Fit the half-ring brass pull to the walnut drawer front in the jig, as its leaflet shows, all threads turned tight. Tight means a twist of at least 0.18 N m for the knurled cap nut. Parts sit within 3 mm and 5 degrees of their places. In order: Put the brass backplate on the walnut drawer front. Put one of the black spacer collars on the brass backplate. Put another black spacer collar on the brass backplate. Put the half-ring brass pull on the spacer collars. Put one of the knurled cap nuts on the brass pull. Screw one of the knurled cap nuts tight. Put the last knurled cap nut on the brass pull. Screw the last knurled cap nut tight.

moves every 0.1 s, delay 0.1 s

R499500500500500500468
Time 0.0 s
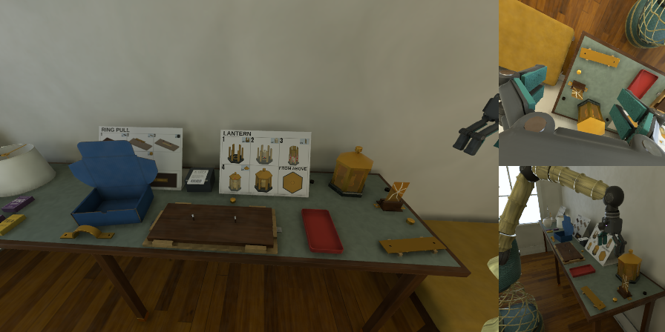C530 R662557366500600500400500495112e565467303

R497508498500502500500
R492522496500505499500
R489531495500509499500
R489531495500514500500e487508514
R491527495500517500500e487509516
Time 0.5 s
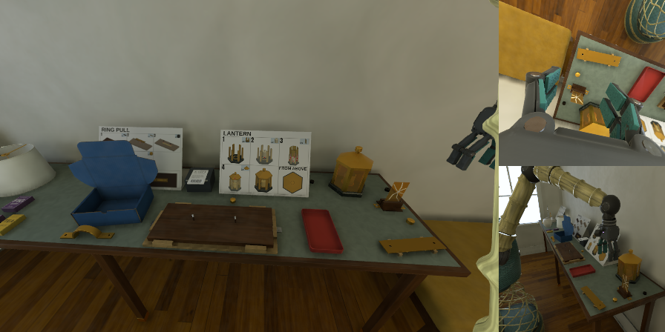C530 R659567365500600500400500505080e562468305

R492525495500518500500e487510515
R492523496500518500500e488510514
R492522496500517500500e488510514
R492522496500517500500e489510514
R492522496500518500500e489511514
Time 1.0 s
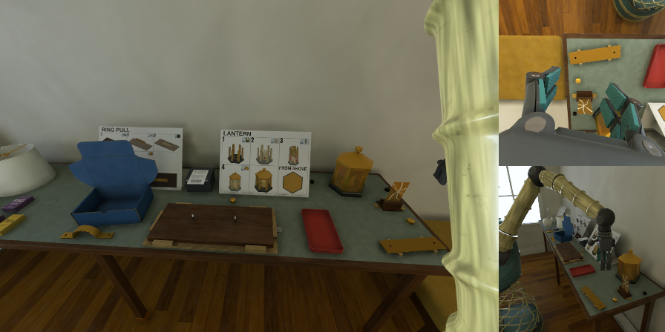C530 R655581362500600500407500538080e556474314

R492522496500518500500e489512514
R492522495500517500500e490512515
R492522496500517500500e490512514
R492523496500518500500e491513514
R492523496500518500500e491513514
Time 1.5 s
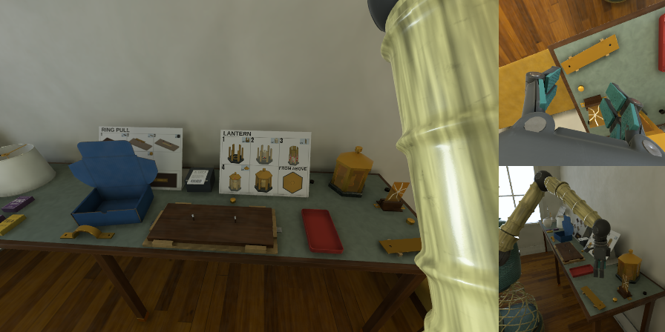C530 R651593360500600500425500567080e550480322

R492522496500518500500e491513514
R493521496500517500500e492513513
R492523495500517500500e492514513
R492522496501518500500e492514513
R492522496500518500500
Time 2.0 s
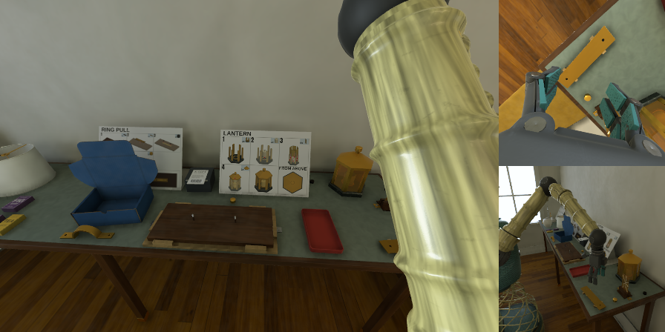C530 R646606358500600500452500588080e546488329

R493522496500517500500
R493524496500517500500
R492527495500517500500
R490531495500517500500e494519515
R490532495500512500500e496518514
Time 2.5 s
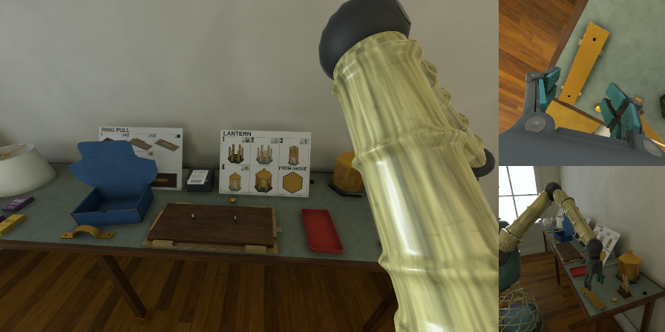C530 R642620356500600500483500599080e543496336

R492529496500506500500e501513510
R495519497500503500500
R497508498
hold
hold
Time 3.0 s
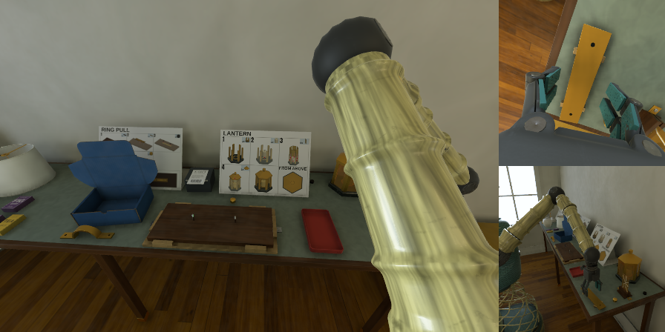C530 R639630354500600500493500600080e542502341

R501501500
R502509500
R502516499
R502518499
R501515500501499500500e507507506
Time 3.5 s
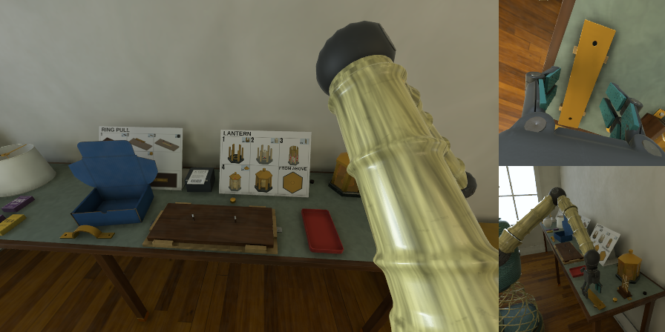C530 R640635354500600500493500600080e545503342

R499508500e503505504
Re501501501
hold
R500500500
R500500500500500500460
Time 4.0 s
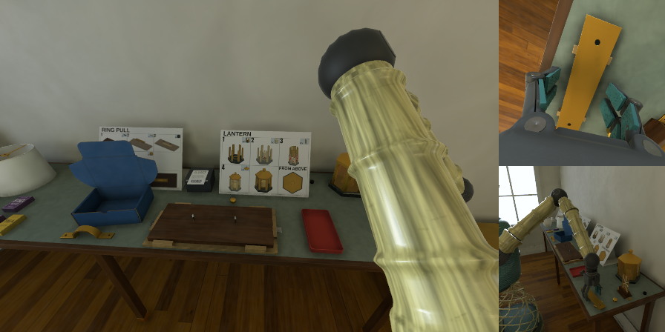C530 R640638354500600501492499600080e547505344

R500500500500500500460
R500499500500500500460
hold
hold
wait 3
Re505494496
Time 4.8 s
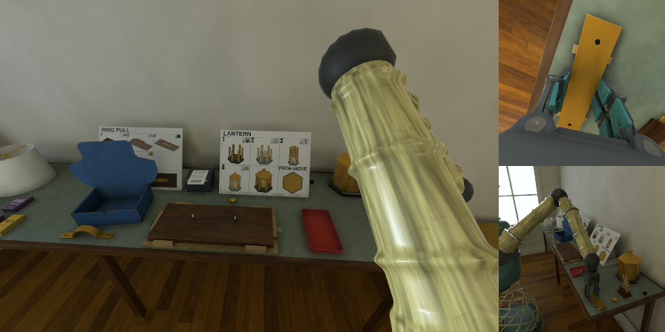C530 R640639354500600501492499600048e547505344

Re515483489
Re523477483
Re525476481
Re525478482
Re525479482
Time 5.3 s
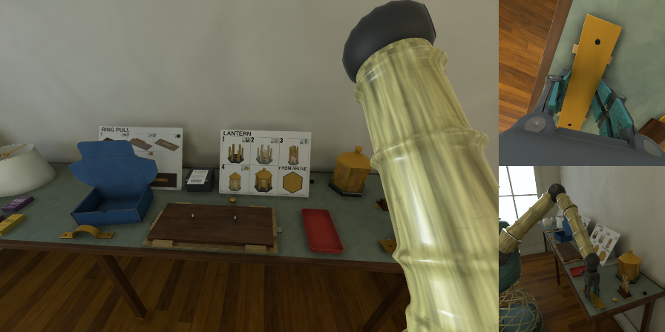C530 R640638354500600500492500600048e555496338

Re525481482
Re525483482
R500499500e524485483
Re524486483
R499492500e514486484
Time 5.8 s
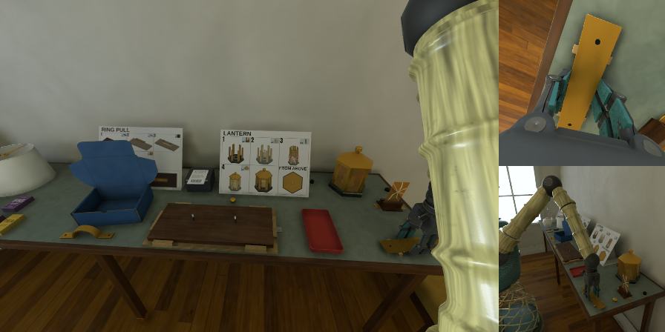C530 R640638354500600500492500600048e569487328

R497479500e494485485
R488467501e475484485
R473462501e459482484
R460467501499501499500e451483484
R452476502e450488485
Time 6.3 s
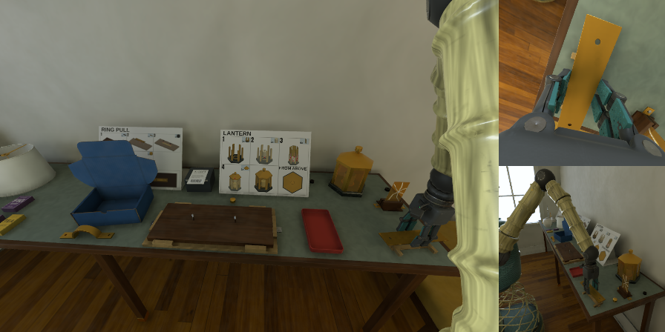C530 R635627354500600501492499600048e563478319

R449484502500501500500
R448489502e460491483
R447492502500501501500e462493484
R446494503e459497485
R446495503500502501500e458499484
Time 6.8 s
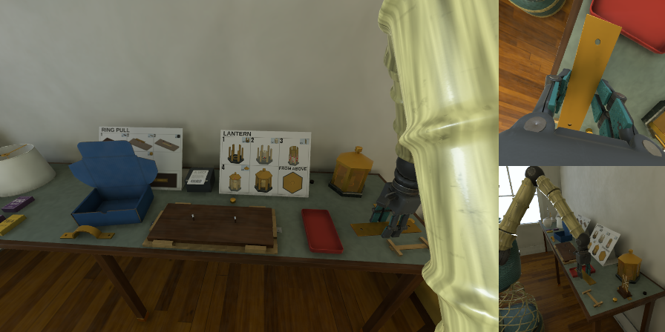C530 R608619356501600500494500600048e538473311

R446494502e471493478
R447494502500501500500e488486472
R447494502500501500500e496485471
R446495502500502501500e494488474
R445494503e496489476
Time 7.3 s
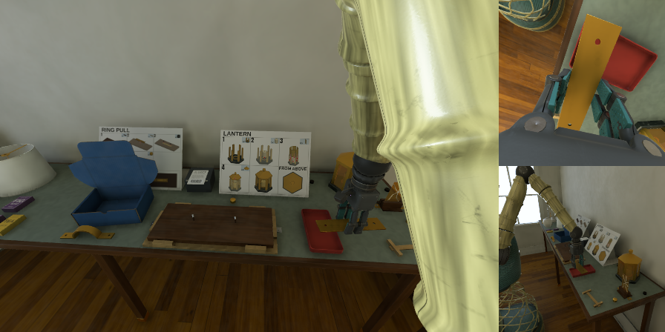C530 R579616358501600500497500600048e524469298

R446494503500501501500e501489478
R447494503500501501500e505489480
R446494503500502501500e508491483
R446494503e508492486
R446494503500501501500e508494489
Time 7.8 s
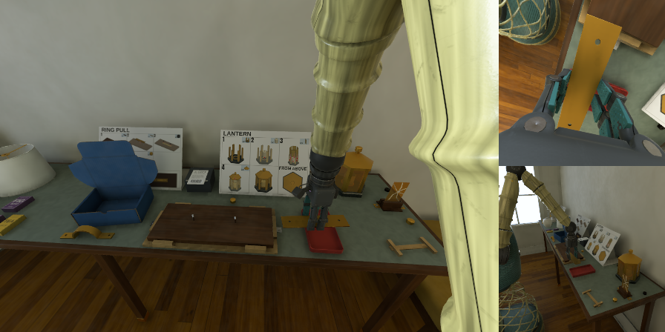C530 R550614359501600500500500600048e522463287

R446495502500502502500e509495493
R446494503e510496496
R446494503501501501500e510497500
R446494503500501501500e510498503
R446494503500501501500e509500507
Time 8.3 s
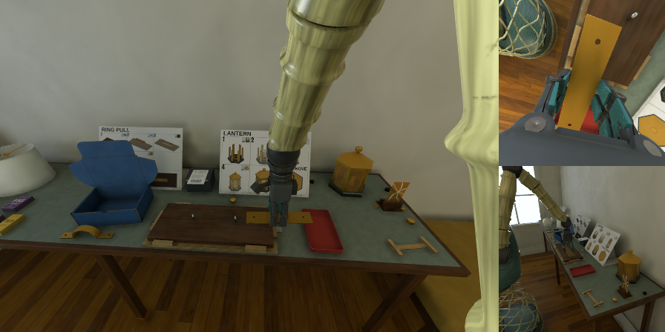C530 R521611361501600500503500600048e524461283

R446495503500502501500e509502509
R446494503e504504510
R445494502500501501500e501505512
R446495502500501501500e503506516
R446498503500501501500e502509521
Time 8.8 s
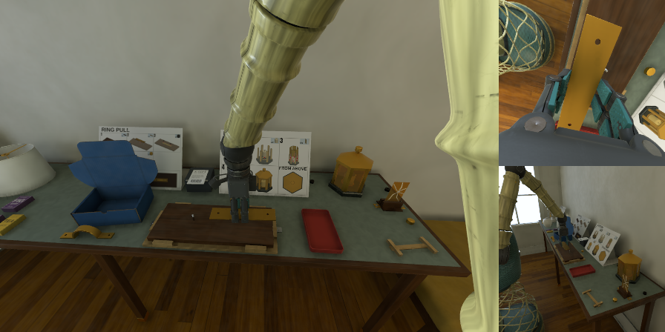C530 R492608362501600500505500600048e525463287

R446501503500501501500e497512522
R448506502500501501500e489514521
R453514502e480517519
R464520502e484518522
R480524501500500501500e493516523
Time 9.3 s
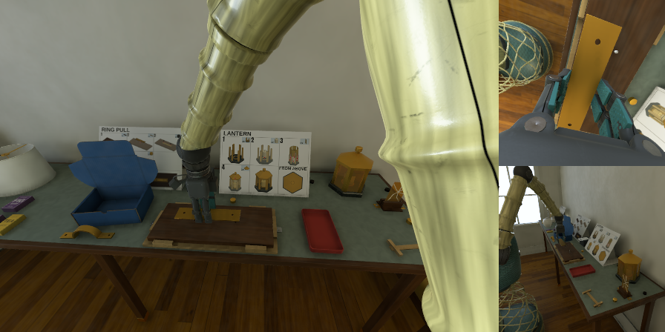C530 R464611364501600500507500600048e519470298

R493520501e497511516
R499510499
hold
hold
hold
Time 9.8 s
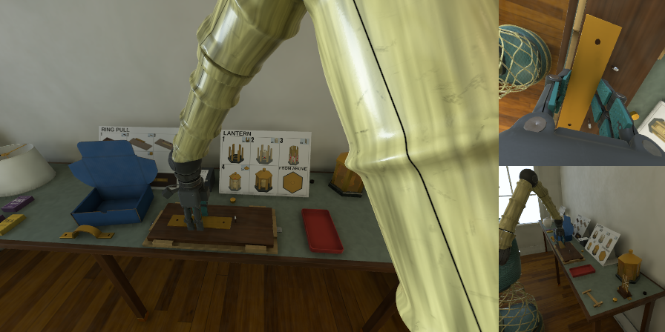C530 R459619364500600500507500600048e516475304

R506500510
R512502520
R517504528
R518505529
R513508520
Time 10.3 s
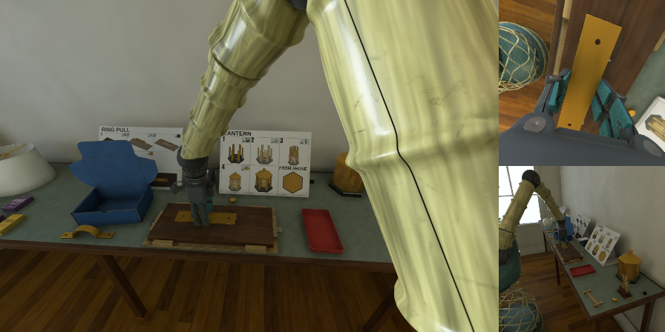C530 R463620372500600500507500600048e519477309

R507510512e504508513
R503507505e502505508
Re500501502
hold
hold
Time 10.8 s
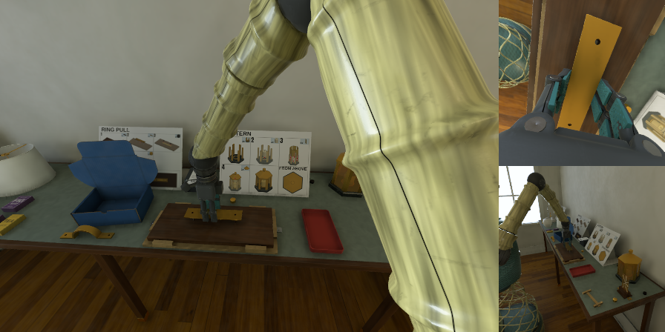C530 R467625378500600500507500600048e521480314

hold
R500500499
R500501498
R500503499
R500504500
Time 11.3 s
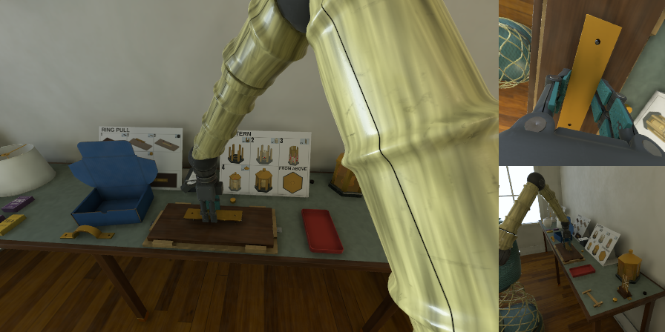C530 R467625378500600500507500600048e521480315

R500504500
R500504499
R500504499
R500505500
R500505500
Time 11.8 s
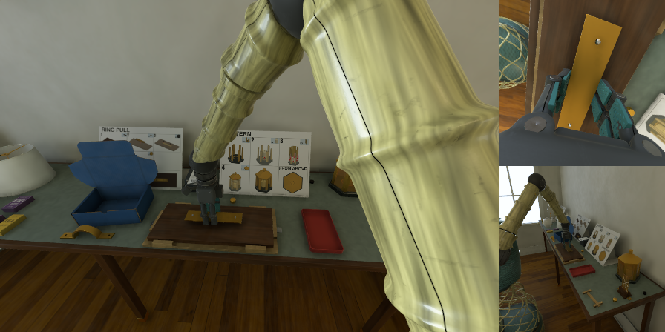C530 R467628378500600500507500600048e520482316

R500499500
hold
hold
hold
hold
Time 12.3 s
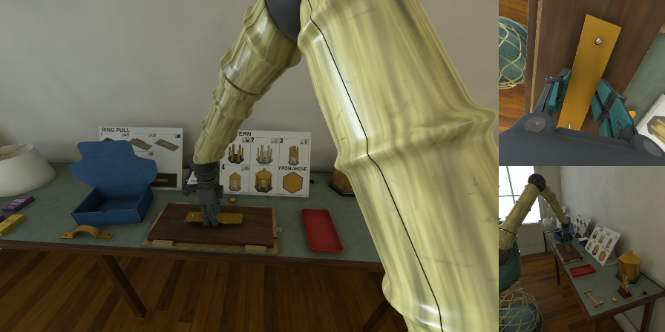C530 R467629378500600500507500600048e519482316

hold
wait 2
R499499501
R500500501
R501500499
hold
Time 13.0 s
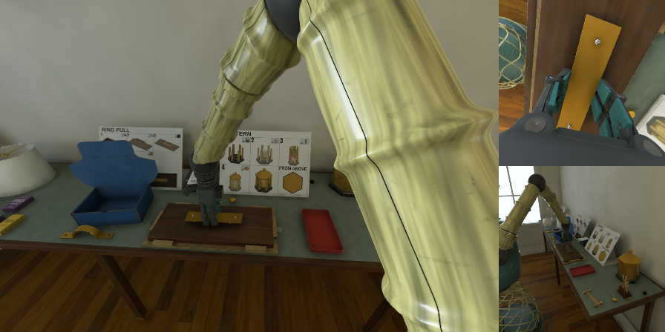C530 R467629378500600500507500600048e519482316

R500498498
hold
R499499499
hold
R498499500
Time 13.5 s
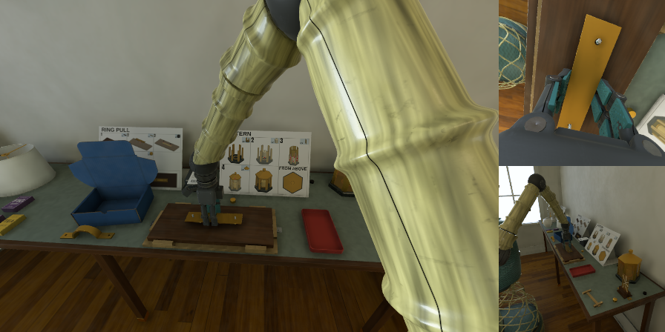C530 R467629378500600500507500600048e519482316

R499499500
R500499501
hold
R501499499
R501501499
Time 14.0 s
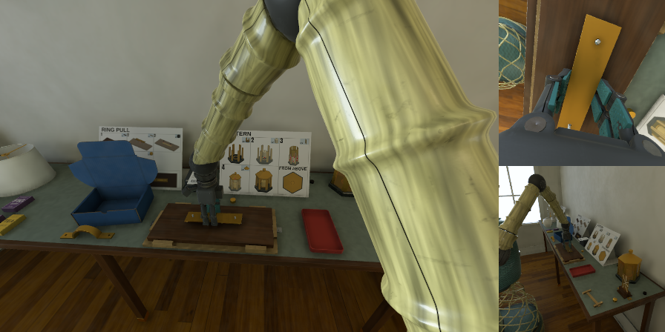C530 R467629378500600500507500600048e519482316

R500503499
R499504500
R500505500
R500504500
R500504499
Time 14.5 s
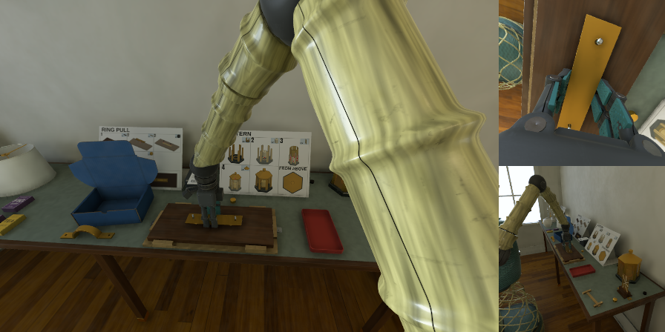C530 R467632378500600500507500600048e518483317

R500504499
R500503500
R500501500
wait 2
R500499500500500500500
hold
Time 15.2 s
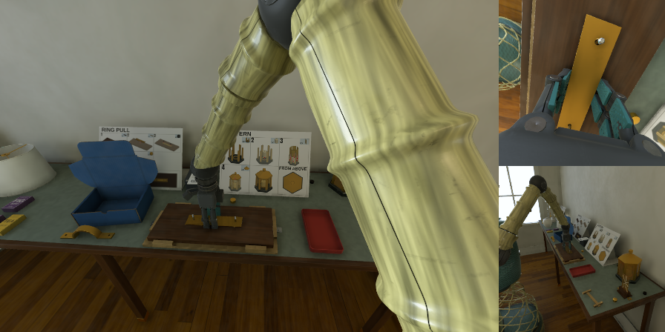C530 R467633378500600500507500600048e518484318

hold
hold
R500500500500500500512
hold
hold
hold
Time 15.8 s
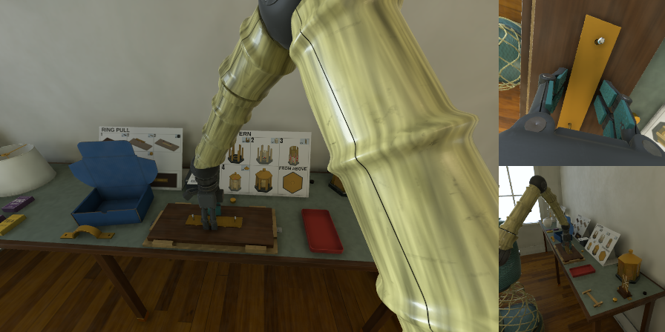C530 R467633378500600500507500600060e518484318

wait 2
R502486500
R507471502501500500476
R519463506501499500500
R532465510500498500500e536482492
R542471514499496500500e543486497
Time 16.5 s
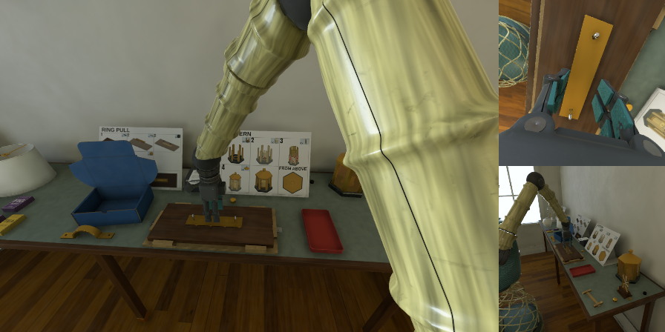C530 R471623379500600501507499600041e523479314

R548479516500495500500e543490500
R549484516500493499500e543494501
R550487516500492499500e543496502
R551489517500492499500e543498502
R551490517500491500500
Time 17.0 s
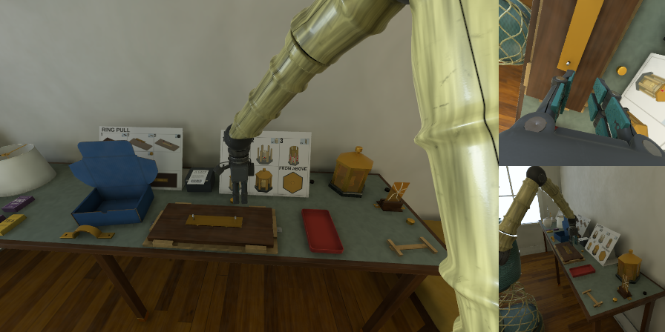C530 R497612387500600501496499600036e547473313

R551490517500491501500
R550490517500491502500
R550490517500491503500e553508501
R550491517500491503500e556511501
R552491517500491503500e553512499
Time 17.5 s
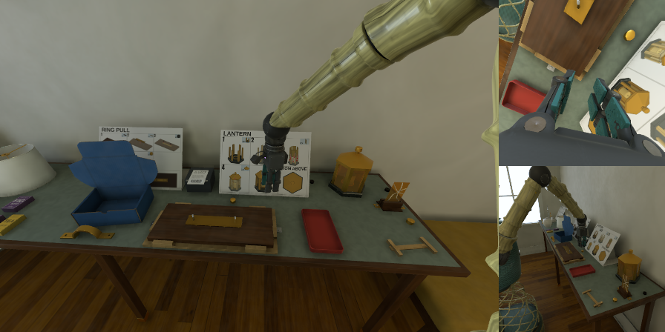C530 R524606396496600500479499598036e574475313

R551490517500491503500e549512497
R550490516500491502500e546514496
R550491516500491502500e544515496
R550491517501491502500e541516495
R550490519501491502500e538517496
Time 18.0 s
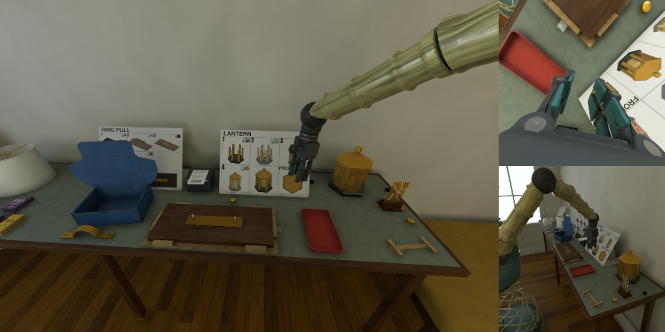C530 R552601405490599499462497592036e602483312

R549490520501491502500e534518498
R547491523501491501500e529519501
R545492527501491501500e523521506
R541493532501491501500e516523512
R534493539501492501500e507524520
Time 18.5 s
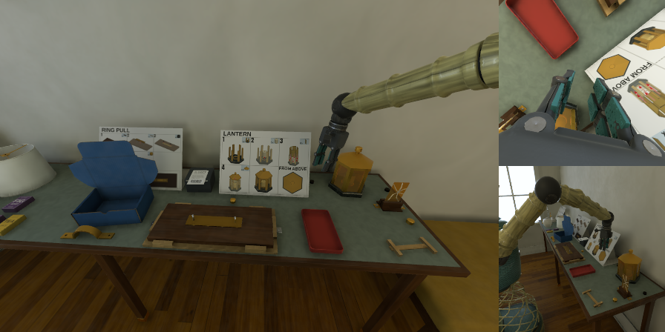C530 R579597417486599499447494584036e620493311

R525496546501492501500e498527528
R513501551502493501500e488528535
R504506551502494501500e481530539
R497515540e482528534
R494523528501498500500
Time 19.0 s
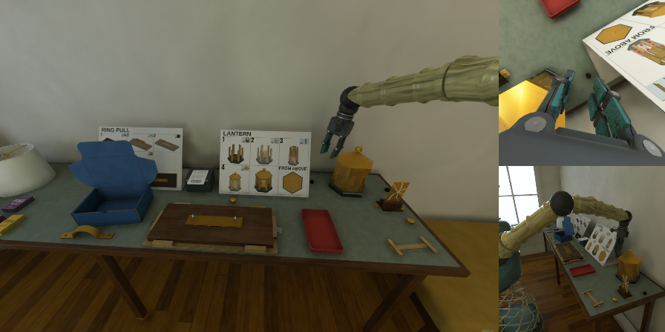C530 R592596441483599498435491576036e618509327

R494521518
R495515511
R496507505501500500500
hold
hold
